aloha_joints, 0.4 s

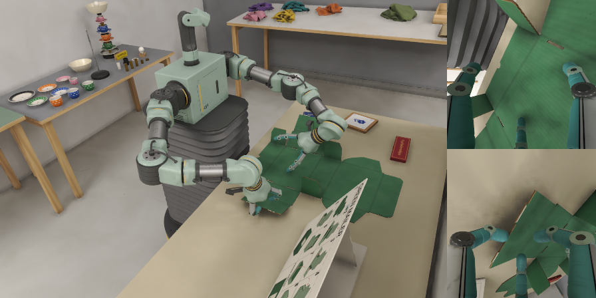R joints 85 59 -92 95 -95 84 97, 493 -276 32, -1 43 -90, -1 90 43, 45, tips 0 -31 133, 26 15 132, -26 15 132. L joints 86 -2 -102 39 -113 147 46, 466 11 45, -70 -1 -72, 35 87 -35, 142, tips 0 83 146, 71 -41 147, -70 -41 147. Torso joints 249. Base. Camera 904 -1035 878, -49 66 -58, 84 54 -8
[1.501, -0.043, -1.779, 0.677, -1.970, 2.570, 0.795, 1.00, 0.000, 0.083, 0.146, 0.071, -0.041, 0.147, -0.070, -0.041, 0.147, 1.489, 1.032, -1.603, 1.662, -1.665, 1.460, 1.689, 0.31, 0.000, -0.031, 0.133, 0.026, 0.015, 0.132, -0.026, 0.015, 0.132, 0.249, 0.000, 0.000, 0.000]

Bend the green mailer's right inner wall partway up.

[1.486, -0.051, -1.795, 0.650, -1.969, 2.575, 0.764, 1.00, 0.000, 0.080, 0.147, 0.070, -0.040, 0.147, -0.084, -0.035, 0.142, 1.498, 1.047, -1.525, 1.653, -1.532, 1.478, 1.650, 0.30, 0.000, -0.028, 0.133, 0.026, 0.015, 0.133, -0.026, 0.015, 0.133, 0.249, 0.000, 0.000, 0.000]
